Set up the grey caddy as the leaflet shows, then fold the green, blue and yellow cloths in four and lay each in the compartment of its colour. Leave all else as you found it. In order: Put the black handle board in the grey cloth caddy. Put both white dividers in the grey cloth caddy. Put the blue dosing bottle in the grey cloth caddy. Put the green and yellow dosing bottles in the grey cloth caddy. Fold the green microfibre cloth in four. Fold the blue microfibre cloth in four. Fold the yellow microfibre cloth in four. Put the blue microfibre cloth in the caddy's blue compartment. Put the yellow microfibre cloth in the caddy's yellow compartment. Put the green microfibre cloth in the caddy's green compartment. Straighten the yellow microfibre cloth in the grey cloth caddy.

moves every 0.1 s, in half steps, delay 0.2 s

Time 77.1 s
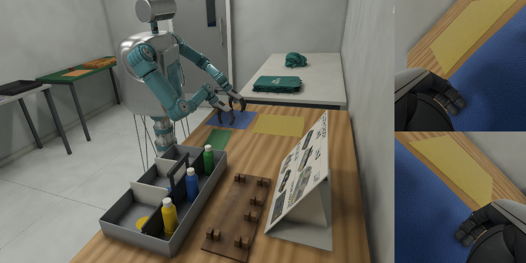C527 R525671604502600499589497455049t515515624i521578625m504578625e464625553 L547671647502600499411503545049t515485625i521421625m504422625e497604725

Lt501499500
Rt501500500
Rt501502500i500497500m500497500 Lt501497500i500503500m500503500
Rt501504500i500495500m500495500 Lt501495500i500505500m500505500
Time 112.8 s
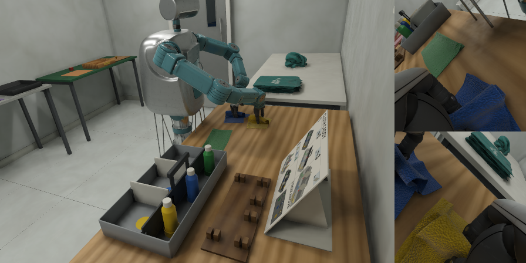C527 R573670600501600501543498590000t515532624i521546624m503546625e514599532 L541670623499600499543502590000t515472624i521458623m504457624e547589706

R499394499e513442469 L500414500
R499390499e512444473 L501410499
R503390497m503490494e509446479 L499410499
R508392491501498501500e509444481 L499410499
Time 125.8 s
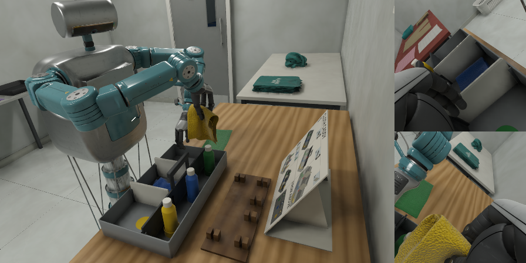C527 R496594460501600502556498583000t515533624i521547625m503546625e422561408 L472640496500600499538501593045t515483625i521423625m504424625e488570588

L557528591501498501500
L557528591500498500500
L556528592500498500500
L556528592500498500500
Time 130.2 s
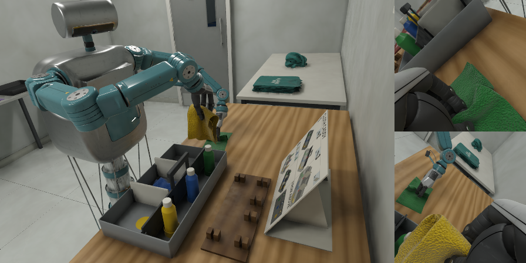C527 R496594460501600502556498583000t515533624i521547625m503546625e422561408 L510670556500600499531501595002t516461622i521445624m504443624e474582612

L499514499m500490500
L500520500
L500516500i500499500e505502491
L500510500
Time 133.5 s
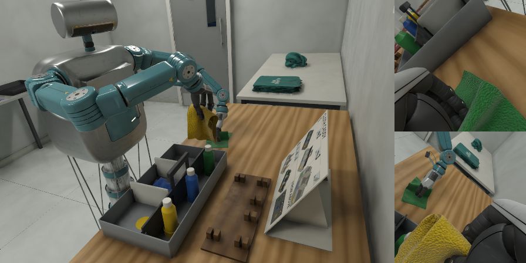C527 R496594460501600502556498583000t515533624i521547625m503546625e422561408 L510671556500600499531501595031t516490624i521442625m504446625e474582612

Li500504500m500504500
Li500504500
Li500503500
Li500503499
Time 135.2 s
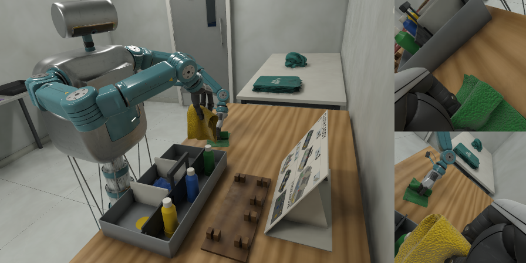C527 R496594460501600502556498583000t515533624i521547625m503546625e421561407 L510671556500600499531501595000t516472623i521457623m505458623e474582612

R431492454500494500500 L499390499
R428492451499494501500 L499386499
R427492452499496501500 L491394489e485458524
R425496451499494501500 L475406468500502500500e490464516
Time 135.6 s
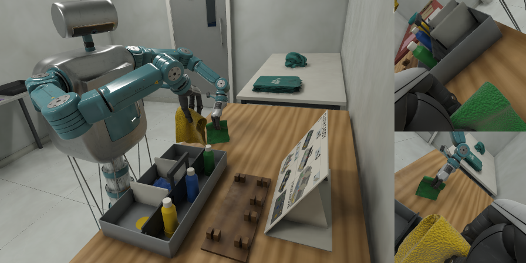C527 R484593453502600502553498585000t515533624i521547625m503546625e412562399 L510652556500600499531501595000t516472623i521457623m504458623e472573618

R425504451500494503500 L460422446e499476504
R428512451500494503500 L447444428501504501500e508484494
R430520452 L439458417501506501500e517488485
R430528452499494501500e420506477 L436464414e521490478
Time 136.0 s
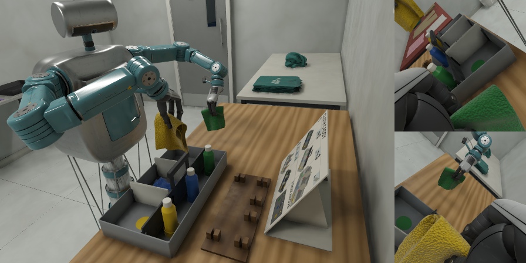C527 R468592442501600501550499587000t515533624i521547625m503546625e396562390 L505632550501600499532501595000t516472623i521457623m504458623e469566622

R432532455500494500500 L436462414499504501500
R432538458501494501500 L434462415499504501500
R435544458500494503500 L434464415500504500500
R438544458499494501500 L436466414500504500500
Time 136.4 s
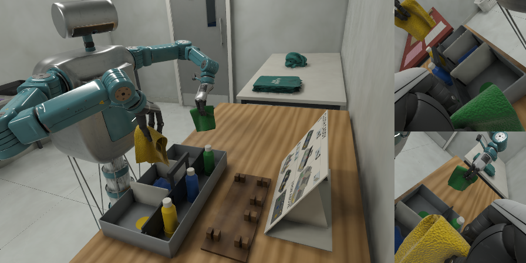C527 R453597432501600501546499589000t515533624i521547625m503546625e379564385 L491623532500600500535500594000t516472623i521457623m504458623e474564617

R440542459499496501500 L437470415500506500500e539482433
R442538462499496501500 L437476418e538478423
R453534469499496501500 L443482426500504500500
R466526478500496500500 L458488443
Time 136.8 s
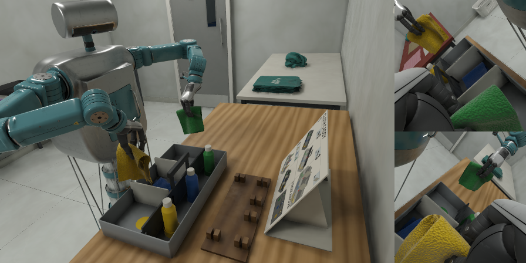C527 R439607423500600501543499590000t515533624i521547625m503546625e363565384 L478616513501600500539499592000t516472623i521457623m504458623e482561605

R480516486 L475492465
R491506495 L490496485
hold
L501500501
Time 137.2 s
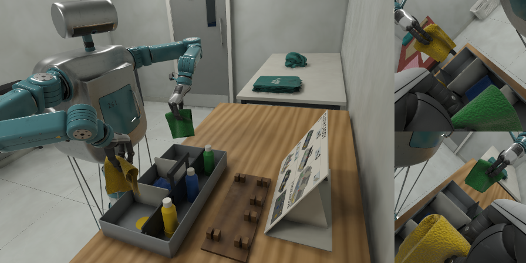C527 R431612418500600500540500591000t515533624i521547625m503546625e355564385 L468613501501600501540499591000t516472623i521457623m504458623e487558593

R500500500
hold
hold
hold
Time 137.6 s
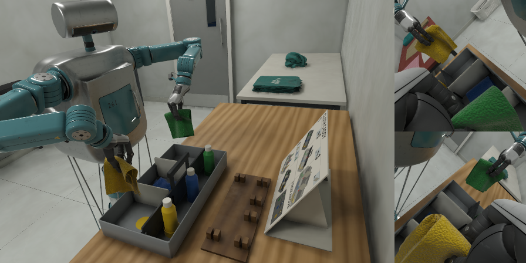C527 R431613418500600500541500591000t515533624i521547625m503546625e354564385 L468613501501600500540499592000t516472623i521457623m504458623e487558592

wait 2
R497522494 L502522507
R495546487 L506546514
R491570478 L509570522
R487582471 L515582531500502503500
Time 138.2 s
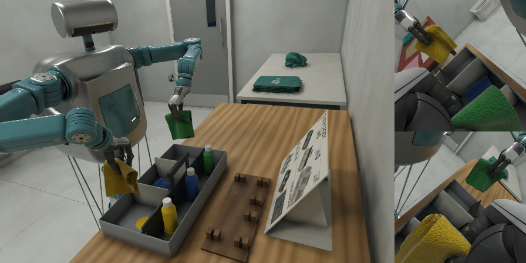C527 R431616417500600500541500591000t515533624i521547625m503546625e354565385 L468616502501600500540499591000t516472623i521457623m504458623e487559593

R481578459 L519578543e485530533
R479568452 L521568548500500500500
R484566462 L515564539
R491566480 L509566520
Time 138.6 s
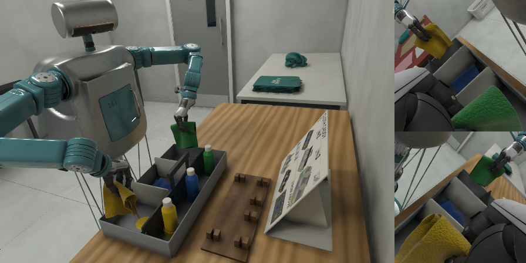C527 R428630411500600500541500591000t515533624i521547625m503546625e353567386 L471631508499600500541500591000t516472623i521457623m504458623e485567598

R504562510 L497564489
R518558536 L484558462
R522556549e534524499 L476554450
R521554550 L476552450
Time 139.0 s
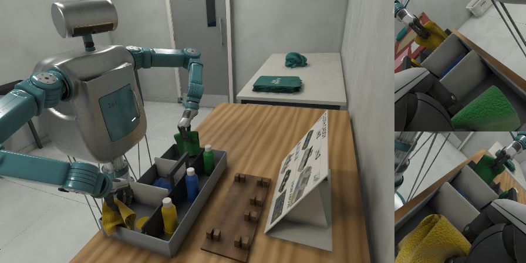C527 R427646408500600500541500591000t515533624i521547625m503546625e354571386 L472646511499600500541500591000t516472623i521457623m504458623e483573600

R519548543 L481550457
R515548539 L484548462
R515546534 L485546466e500526459
R513544529 L487544471e499524460
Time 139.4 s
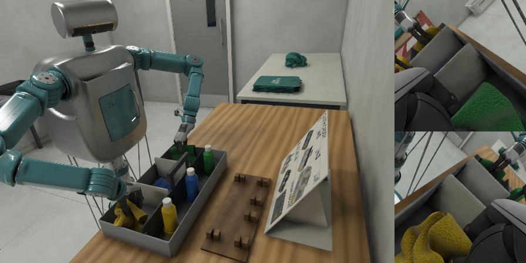C527 R431657418500600500541500591000t515533624i521547625m503546625e361577386 L468657501500600501541500591000t516472623i521457623m504458623e485581588

R511538527 L488540475
R509532522 L490532479
R506518514 L494518489
R502506504
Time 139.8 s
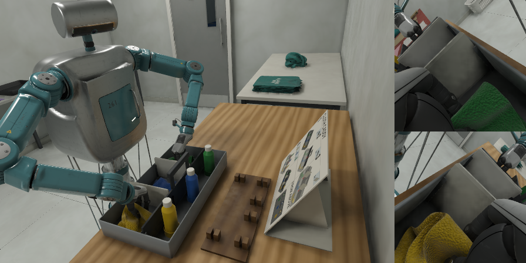C527 R434666424500600500541500591000t515533624i521547625m503546625e366582388 L465666494500600501541500591000t516472623i521457623m504458623e485586580

hold
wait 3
Rt503530488i497482490m502491494 Lt502472491i498515492m501504497
Rt502517494i499495497m501503498 Lt501483496i499501499m500493501
Rt500495500i500516502m500523503 Lt499501500i501479504m499475504
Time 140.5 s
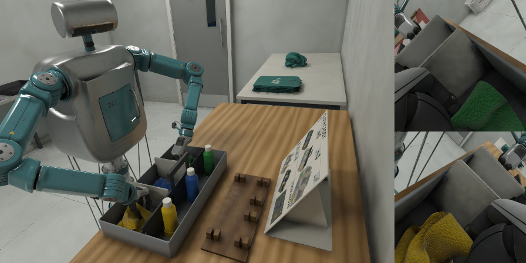C527 R434668425500600500541500591000t515533624i521547625m503546625e368584388 L464668494500600500541500591000t516472623i521457623m504458623e485588578

Rt500483501i500525501m500530502 L501500499t499513501i501471502m499473503
Rt500480501i499531501m500523500 Lt499517501i500474501m501475501
Rt500486500i499517499 Lt500511501i500484499
Rt500495500i500505499 Lt500504500m501494499
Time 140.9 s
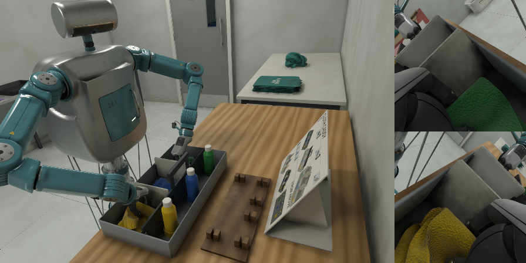C527 R434668425500600500541500591019t515530624i522560626m504566628e368584388 L464668494500600500541500591019t515472624i521439626m503437626e485588578

Rt500499500m500500499
hold
hold
R500494497 L500494500i500501500
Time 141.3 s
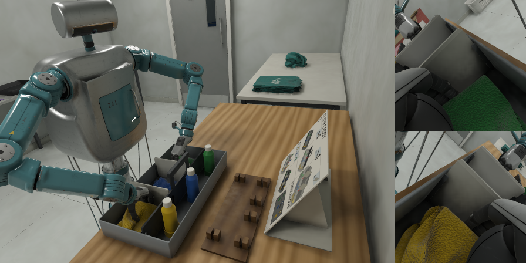C527 R434668425500600500541500591045t515517624i521577625m504576625e368584388 L464668493500600500541500591044t515483624i521423626m504424625e485588578

R498476496 L502476504
R498452493 L503454508m500499500
R494428489 L505430513
R493414485 L506414514
R492408482 L509408517e511444529
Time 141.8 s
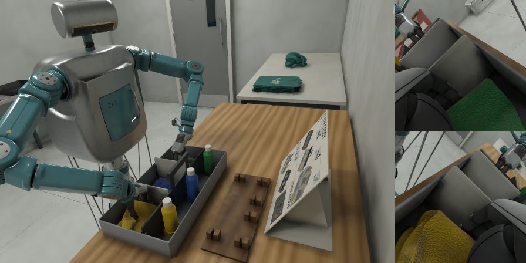C527 R434662424500600500541500591045t515517624i521576625m504576625e366581387 L465663494500600500541500591044t515483624i521424626m504424625e486585580

R493406485 L507406515
R496406490 L505404513
R497406494 L502406507
R500412497 L501412501
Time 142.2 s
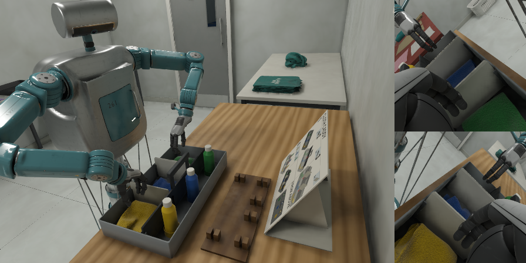C527 R433643421500600500541500591045t515517624i521576625m504576625e359573386 L466643497500600500541500591045t515483624i521424626m504423625e487574586

R501422499 L501422499
R500442500 L501440499e502466504
R500462500 L500462500e501472501
R500482500 L500484500e500490500
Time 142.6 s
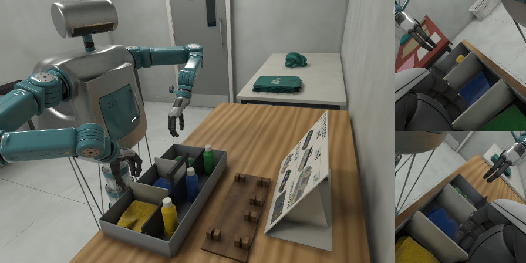C527 R432624420500600500541500591045t515517624i521576625m504576625e356567385 L467624498500600500541500591045t515483624i521424626m504423625e488565589

L500496500
hold
hold
hold
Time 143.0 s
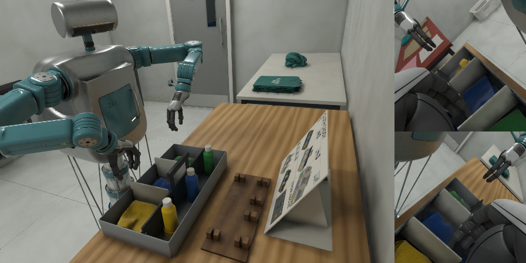C527 R432619420500600500541500591045t515517624i521576625m504576625e356566385 L467619498500600500541500591045t515483624i521424626m504423625e488562590

hold
R501500501
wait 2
R501506499500508500500t500501500i500499500m500499500
R500514497500516500500t500505500i500495500m500495500
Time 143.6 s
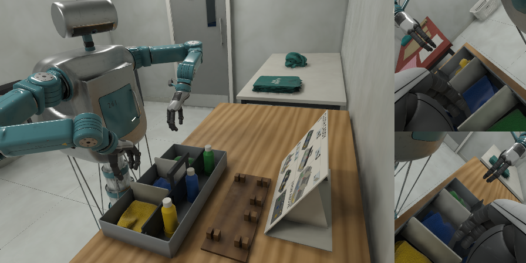C527 R432619420500600500541500591045t515517624i521576625m504576625e356566385 L467619498500600500541500591045t515483624i521424626m504423625e488562590

R499522499500526500500
R497526497500532500500t500505500i500495500m500496500
R497528497499534499500i500498500m500499500
R497528497499536499500t500510498i500494499m500497499
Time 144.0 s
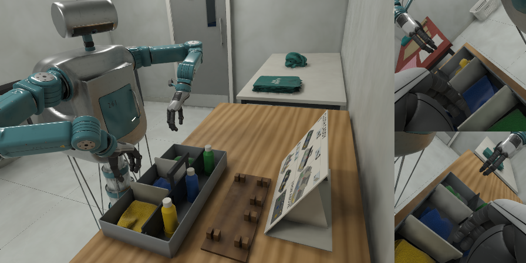C527 R432622420500600500551500586037t515520624i521573625m504572625e354566386 L467619498500600500541500591045t515483624i521424626m504423625e488562590

R497528497500536500500t500501500i500499500m500499500
R497528497501536499500i500501500
R499528499501536499500m500501501
R497528497500534500500
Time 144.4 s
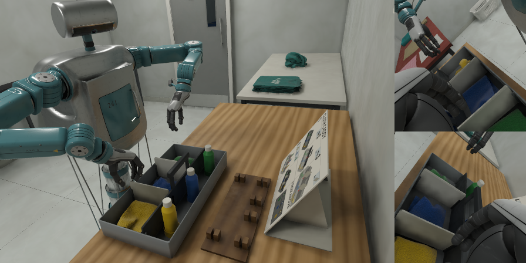C527 R432628420500600500571500570027t515527624i521568625m504569625e348565387 L467619498500600500541500591045t515483624i521424626m504423625e488562590

R497528497499534499500
R498528496499536499500
R496526496500536500500
R494526494500536500500
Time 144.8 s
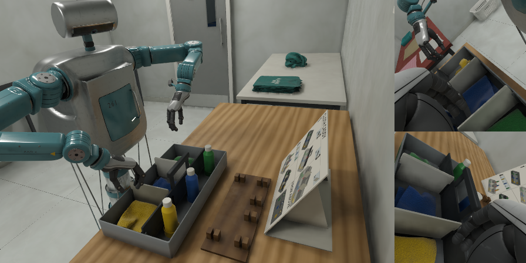C527 R431634419501600500587500549032t515524624i521570625m504571625e345564387 L467619498500600500541500591045t515483624i521424626m504423625e488562590

R494526494501536499500
R496526493501536499500
R496526493500536500500
R496526493500536500500
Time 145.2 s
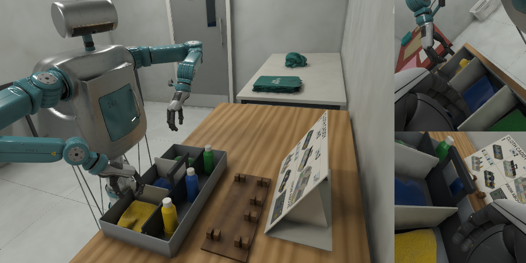C527 R430640418501600500597499524032t515524624i521570625m504571626e344565388 L467619498500600500541500591045t515483624i521424626m504423625e488562590

R493524490499536499500
R491524489499536499500
R493524487500536500500
R493522487501536499500
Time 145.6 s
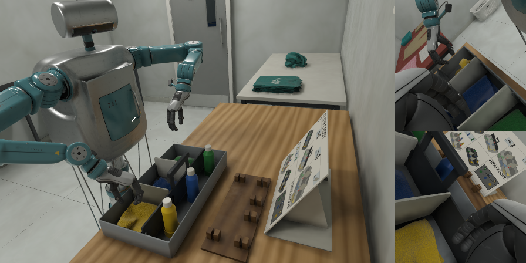C527 R429645416501600500600499498032t515524624i521570625m504571626e345567388 L467619498500600500541500591045t515483624i521424626m504423625e488562590

R491522489500534497500
R490520490499530499500
R491516492500524500500
R496510493500518500500
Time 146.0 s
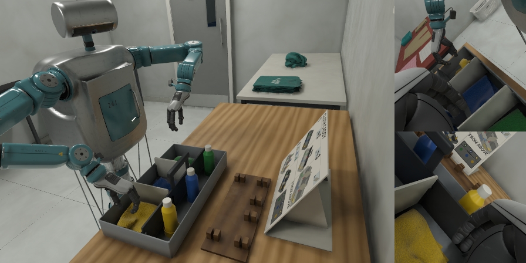C527 R428650414502600500597498475032t515524624i521570625m504571626e346570388 L467619498500600500541500591045t515483624i521424626m504423625e488562590

R498506496e508500497
hold
R500498500500500500500
R499500501
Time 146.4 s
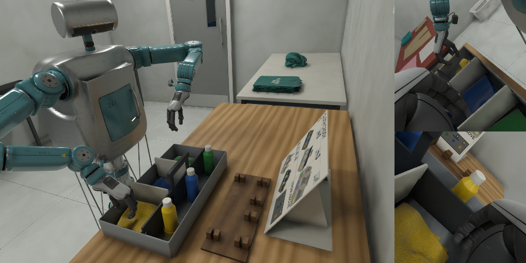C527 R426653412502600499591498460032t515524624i521570625m504571626e347571387 L467619498500600500541500591045t515483624i521424626m504423625e488562590

R500504500
R501520499
R503536500501500501500
R503544500
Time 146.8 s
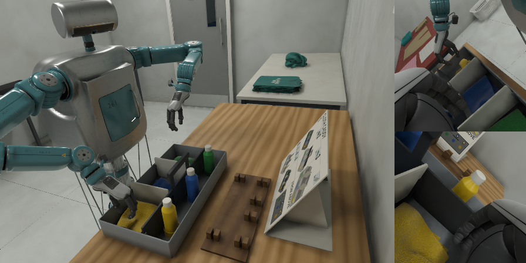C527 R426653412502600499591498459032t515524624i521570625m504571626e348571387 L467619498500600500541500591045t515483624i521424626m504423625e488562590

R501540499
R501532499
R500528500
R500524500
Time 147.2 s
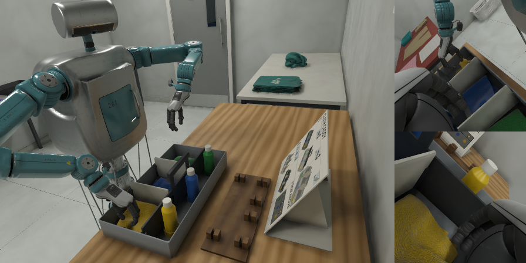C527 R426660412501600500591499460032t515524624i521570625m504571626e351575387 L467619498500600500541500591045t515483624i521424626m504423625e488562590

R500524500
R500522500
R500518500
R500512500
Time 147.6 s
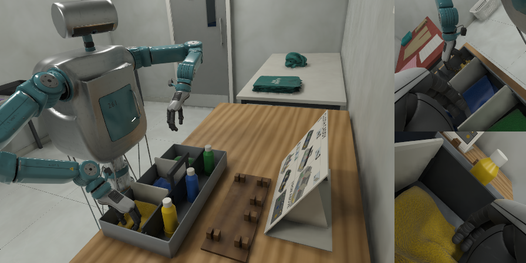C527 R426667412501600500591499459032t515524624i521570625m504571626e353579388 L467619498500600500541500591045t515483624i521424626m504423625e488562590

hold
hold
Rt500496500i500503500m500503500
Rt500490500i500508500m500508500
Rt500482500i500513500m500513500
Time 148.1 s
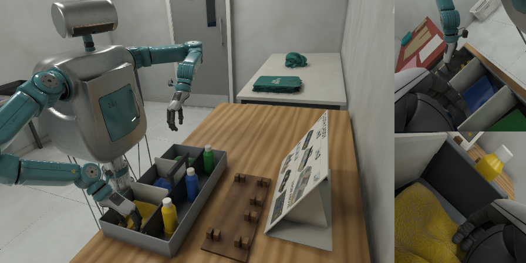C527 R427669412501600500591499460032t515524624i521570625m504570626e353580388 L467619498500600500541500591045t515483624i521424626m504423625e488562590

Rt500474499i500517500m500516500
Rt500468498i500522500m500520500
Rt501471497i500514500m500513500
Rt501479496i500505499m500506499
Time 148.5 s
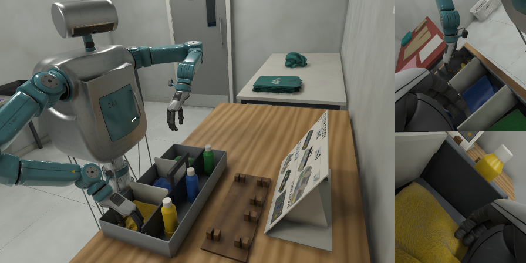C527 R427669412501600499591498459056t515513624i521583625m504583626e353580388 L467619498500600500541500591045t515483624i521424626m504423625e488562590

Ri500499500
Rt501497499
Rt500501500i500499500
Rt500504501
